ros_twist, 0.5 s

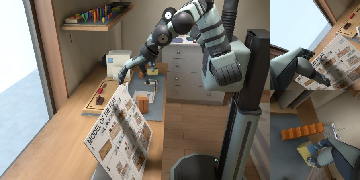R 426 -452 831, -25 -3 -97, 14 -99 0, 24, tips 13 22 104, 20 58 105, 5 58 105, -8 35 48. L 433 356 1105, 0 0 -100, -100 0 0, 81, tips 13 10 103, 18 -89 104, 3 -89 105, -11 -90 102. Base. Camera 312 1104 1458, 14 -88 -46, -99 -15 -1

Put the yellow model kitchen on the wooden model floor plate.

right_twist: {linear: {x: 0.149, y: 0.172, z: 0.027}, angular: {x: -0.01, y: 0.00, z: 0.97}}
right_gripper: {position: 0.009}
right_thumb: {thumb_x: 0.000, thumb_y: 0.000, thumb_z: 0.000}
right_index: {index_x: 0.000, index_y: 0.000, index_z: 0.000}
right_middle: {middle_x: 0.000, middle_y: 0.000, middle_z: 0.000}
right_ring: {ring_x: 0.000, ring_y: 0.002, ring_z: -0.002}
left_twist: {linear: {x: 0.000, y: 0.002, z: 0.000}, angular: {x: 0.00, y: 0.00, z: 0.00}}
left_gripper: {position: 0.081}
left_thumb: {thumb_x: 0.000, thumb_y: 0.000, thumb_z: 0.000}
left_index: {index_x: 0.000, index_y: 0.000, index_z: 0.000}
left_middle: {middle_x: 0.000, middle_y: 0.000, middle_z: 0.000}
left_ring: {ring_x: 0.000, ring_y: 0.000, ring_z: 0.000}
cmd_vel: {linear: {x: 0.000, y: 0.000}, angular: {z: 0.000}}
